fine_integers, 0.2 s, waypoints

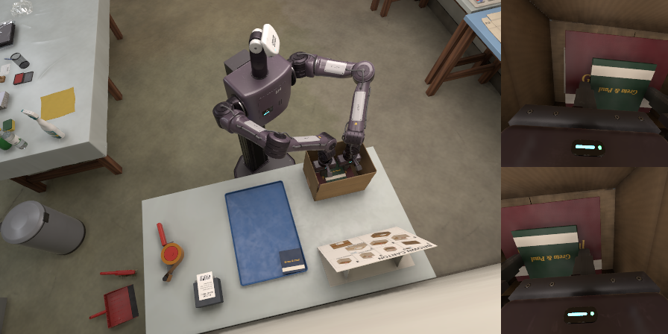R 469 62 75, 7 -3 -100, -44 -90 0, 0. L 525 177 75, 6 -4 -100, -43 -90 1, 0. Base. Camera 832 -534 1492, -41 20 -89, 61 79 -10
46910,6226,7471,30437,-7037,1108,0,52513,17703,7482,30360,-6925,1026,0,0,0,0

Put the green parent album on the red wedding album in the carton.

46901,6168,7532,30573,-7066,1196,0,52539,17797,7393,30223,-6938,1016,39,-5,14,3
